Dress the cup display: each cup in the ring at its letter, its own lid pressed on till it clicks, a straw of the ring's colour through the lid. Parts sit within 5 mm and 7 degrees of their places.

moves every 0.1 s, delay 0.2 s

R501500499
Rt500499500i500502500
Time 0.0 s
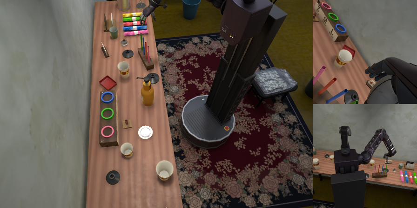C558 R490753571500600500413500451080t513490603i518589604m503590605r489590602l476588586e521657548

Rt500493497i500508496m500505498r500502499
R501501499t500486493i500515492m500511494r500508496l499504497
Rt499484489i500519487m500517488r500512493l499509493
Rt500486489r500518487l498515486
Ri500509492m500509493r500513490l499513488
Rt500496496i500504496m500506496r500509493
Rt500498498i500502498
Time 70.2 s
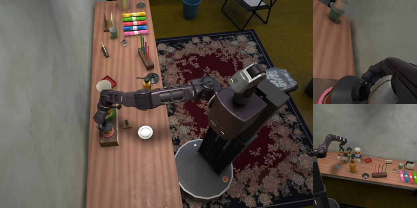C558 R426790392496600501449499414024t512517604i520554604m504554603r492536548l482535543e488717387

R502501501t500494501i500514502m501514503r500500503l500500503
R501499500t500486501i501519501m501517503r500499505l500499502
R501499499t500485500i500517500m500519501l500500502
Rr500499503
R503497499t500496499m500505499l500500501
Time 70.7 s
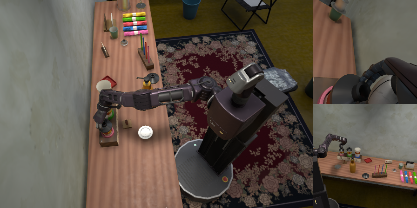C558 R426791393498600503449501414040t512513605i520566606m505565606r492535553l482534547e488716386

R502492500m500501500l501499502
R501485502500501500500
R502479510500502500500l500500501
R505477522500504500500
R509479537500507500500
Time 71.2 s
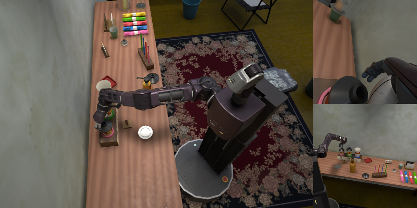C558 R426788392498600503449501414060t512503604i520576605m505576605r492534556l482533549e488713386

R511482548499510500500
R514485554499512500500
R516486556500513500500e501479528
R518487555500514500500e503476532
R520489553500514500500e504479531
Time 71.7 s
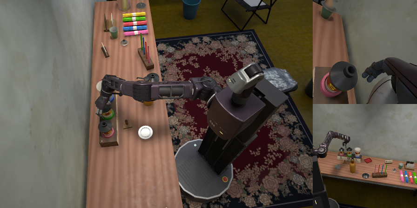C558 R429778408498600502440500420060t512503604i520576605m505576605r492534556l482533550e488705393

R522491554500516500500
R523492554500517500500
R524492552500517500500
R526493552500518500500
R528495552500519500500
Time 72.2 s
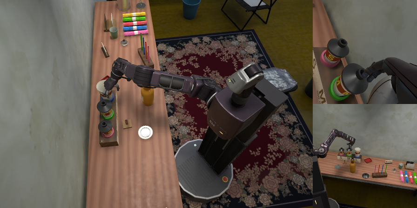C558 R438772436498600502422500438060t512503604i520576605m505576605r492534556l482533550e490696407

R530497552500519500500
R531498550500519500500
R532499549500519500500
R533502548500519500500
R534505547500519500500
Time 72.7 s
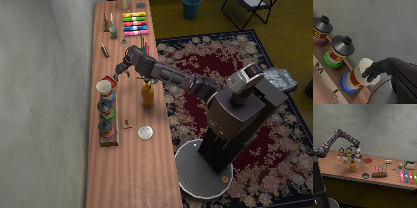C558 R452769464499600502405499468060t512503604i520576605m505576605r492534556l482533550e492693419

R536508546500519500500
R537510544500519500500
R537514542500518500500
R537518541500518500500
R537524538500517500500
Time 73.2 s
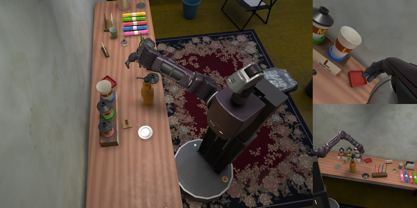C558 R467771486499600501400499497060t512503604i520576605m505576605r492534556l482533550e495695433

R536530535500517500500
R533536530500516500500
R530542526500515500500
R525548520500513500500
R520552515500512500500
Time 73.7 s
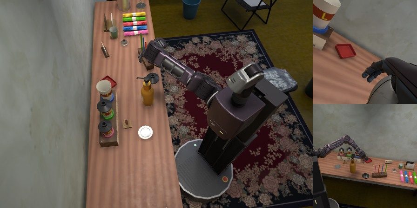C558 R487784507499600500404499529060t512503604i520576605m505576605r492534556l482533550e501704448

R514551509500511500500
R509547504500509500500
R504536501500506500500
R502526500501504500500
R500513499
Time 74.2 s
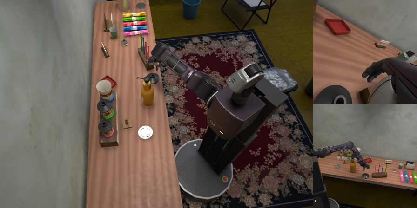C558 R496808514499600499412500548060t512503604i520576605m505576605r492534556l482533550e510716461

R500505498
R500501498500500500500
hold
hold
R499508499t500506500i500495500m500495500
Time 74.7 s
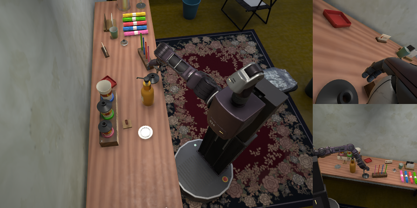C558 R496815514499600500414499551060t512503604i520576605m505576605r492534556l482533550e513720464

R498518499
R498527499t500506500i500495500m500495500
R498531499t500505500i500495500m500495500
R499528499t500505500i500495500m500495500
R500521499t500504500i500495500m500495500
R500512498t500504500i500495500m500495500
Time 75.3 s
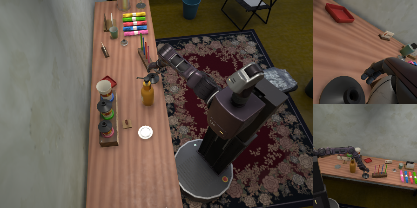C558 R495824514500600500414500551048t512509604i520570605m505570605r492534556l482533550e519726468

Rt500504500i500495500m500495500
Rt500504500i500495500m500495500
R500500499t500504500i500495500m500495500
R500500499500500499500t500504500i500495500m500495500
Rt500504500i500495500m500495500
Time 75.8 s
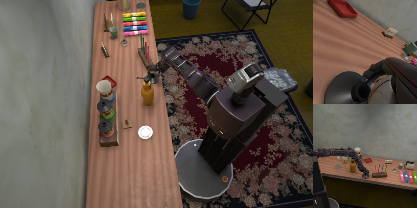C558 R495829514499600500414500551033t513516604i520562605m505562605r492534556l482533550e522731470

Rt500504500i500495500m500495500
Rt500501500i500499500m500499500
Rt501508498i499497499m500497498r500500499
Rt501515496i499494498m500494497r500500497l500500498
Rt502519495i499492498m500492497l501500498
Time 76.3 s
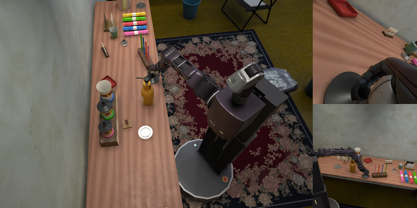C558 R495829514500600500414500551026t512518605i520557606m505557606r492534556l482533550e522731469

hold
Ri499491498m500491497r500500498l501501498
Rr500500498
Rr500500498l500500498
hold
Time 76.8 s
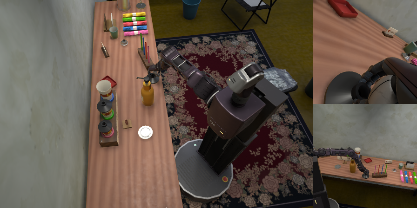C558 R495829514500600500414500551024t513520604i520556605m505557605r492534553l483533547e522731469

Rt501517495r500500498l500500498
hold
R499500498
Rr500501498l500501498
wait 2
R500493499
R500483499r499501499
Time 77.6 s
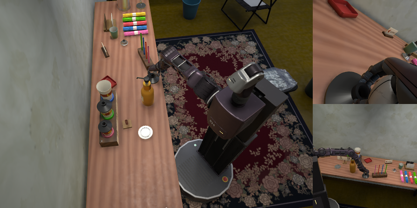C558 R495829514500600500414500551023t513520604i520556605m505557605r492535548l482535543e522730469

R497472498
R491464497500499500500
R480458496500498500500
R471456494500497500500
R463457491500497500500
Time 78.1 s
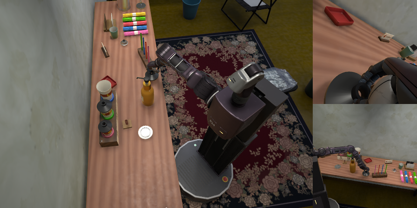C558 R493817514500600500413500550023t513520604i520556605m505557605r491535547l482535543e516723466

R460459489500497500500
R458461487500497500500
R457464484500496500500
R457465481500496500500
R457466478500496500500
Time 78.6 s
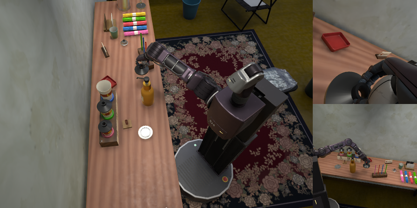C558 R474796509500600500411500546023t513520604i520556605m505557605r491535547l482535543e505709454

R457468476500496500500
R458469474500495501500
R459470471500495501500
R460470468500495500500
R461472466500496500500
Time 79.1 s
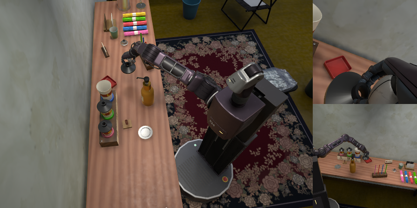C558 R452780498500600500408500539023t513520604i520556605m505557605r491535547l482535543e498701442

R462473463500496500500
R463474460500496501500
R466476459500496500500
R468479456500496500500
R470482454500497500500
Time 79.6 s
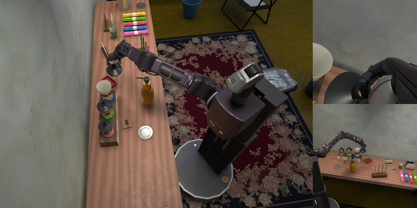C558 R433766481500600500405500532023t513520604i520556605m505557605r491535547l482535543e493697428

R474489454500497501500
R479497458
R488506470
R494511483500499500500
R499510493
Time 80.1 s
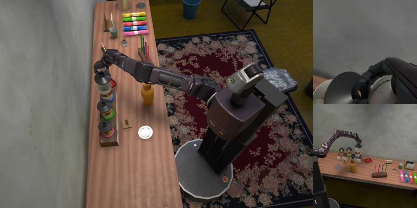C558 R419760460500600500404500528023t513520604i520556605m505557605r491535547l482535543e489698413

hold
hold
hold
hold
hold
R502500500
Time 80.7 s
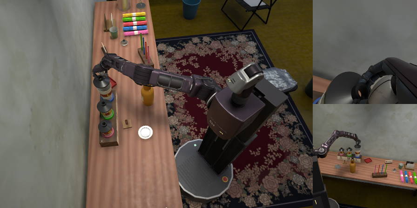C558 R418763457500600500404500527023t513520604i520556605m505557605r491535547l482535543e489700410

R503500500
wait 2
R502500500
hold
R502501500
R502506500
R502512500499500501500
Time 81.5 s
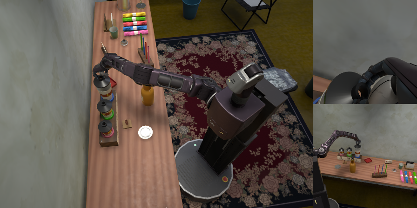C558 R419763457500600500404500527023t513520604i520556605m505557605r491535547l482535543e489699410

R502518500
R502521500499500501500
R502520500
R502516499
R502512499
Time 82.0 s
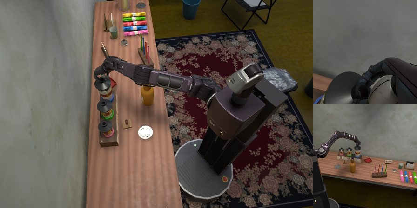C558 R419770457499600499404499527023t513520604i520556605m505557605r491535547l482535543e488702412

R502510499
hold
R501502500
hold
hold
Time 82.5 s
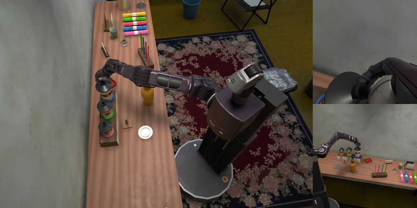C558 R419775457499600499404499527023t513520604i520556605m505557605r491535547l482535543e487705413

R502505500
R502509500
R502512500
R502515500
R501517500
R501519500
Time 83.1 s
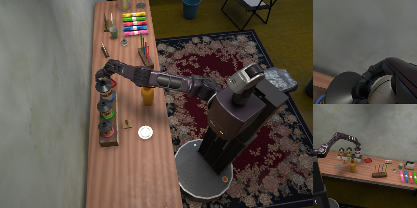C558 R419776457498600499404498527023t513520604i520556605m505557604r491535547l482535543e487706413

hold
R501519500
hold
hold
R501509500t501509498i499496499m500495499
R501500500t501500500i500499500m500499500
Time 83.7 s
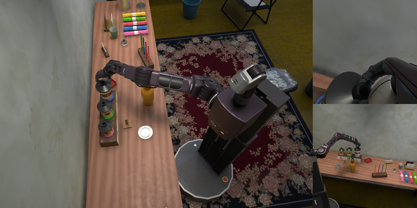C558 R419776457496600499404497527023t513520604i520556605m505557604r491535547l482535543e487707414

R501499500t500497500i500502500m500502500
R501499500t500496500i500504500m500504500
R503499499t500491500i500513500m500511500r500500501l500500501
R503498498m500509501r500498503l501498502
R502492499t500495501i500508500r500499505l500498504
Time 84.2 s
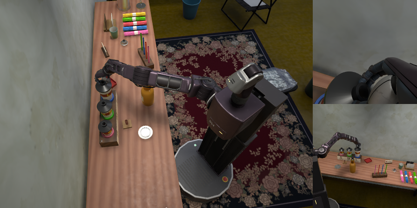C558 R419776457499600498404499527028t513517604i520558605m505559604r491535547l482535543e487706413

R502486500i500502500m500502501l500499503
R507481507r500500502l500500502
R514481515m500501500r500500502l500501503
R524486528
R532493538r500500502l500500501
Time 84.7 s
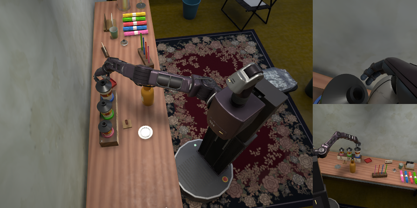C558 R419771458499600499404499526046t513510605i520569605m506568605r491534552l482533547e488703413

R535498543r500500502l500500501
R536501545
R536503544e512494534
R537504544501500499500r500500501e513497534
R536505543l501499500
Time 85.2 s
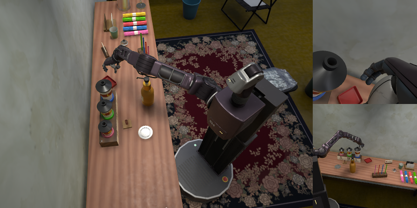C558 R433767476499600498404499527046t513510605i520569605m506569605r491534555l481534549e492696424

R536505544
R536505544
R536506544l500500501
R535506543
R535506542501500500500
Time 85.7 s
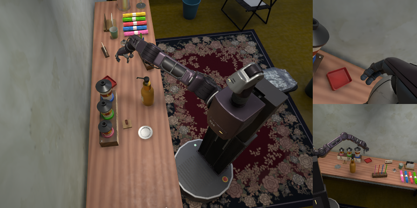C558 R451769499500600499404500527046t513510605i520569605m506569605r491534556l482533549e499697441

R532506538
R528506533
R522505526
R515503517
R508502508
